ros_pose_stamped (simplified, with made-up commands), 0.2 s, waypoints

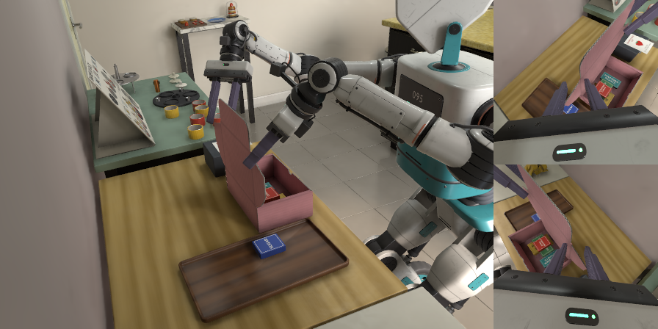R 677 -109 226, 36 53 -77, 83 -55 0, 44. L 631 135 226, 53 -37 -77, -57 -82 0, 44. Base. Camera 777 951 673, -13 -86 -49, -98 20 -8
right_pose: {position: {x: 0.6773, y: -0.1094, z: 0.2257}, orientation: {x: -0.828, y: -0.444, z: -0.301, w: 0.160}}
right_gripper: {position: 0.0439}
left_pose: {position: {x: 0.6311, y: 0.1350, z: 0.2261}, orientation: {x: 0.897, y: -0.279, z: 0.327, w: 0.102}}
left_gripper: {position: 0.0436}
base: {forward: 0.0000, left: 0.0000, turn_left: 0.000}

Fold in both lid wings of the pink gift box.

right_pose: {position: {x: 0.6786, y: -0.1090, z: 0.2147}, orientation: {x: -0.828, y: -0.444, z: -0.302, w: 0.160}}
left_pose: {position: {x: 0.6325, y: 0.1354, z: 0.2151}, orientation: {x: 0.897, y: -0.279, z: 0.327, w: 0.102}}
base: {forward: 0.0001, left: 0.0001, turn_left: 0.000}
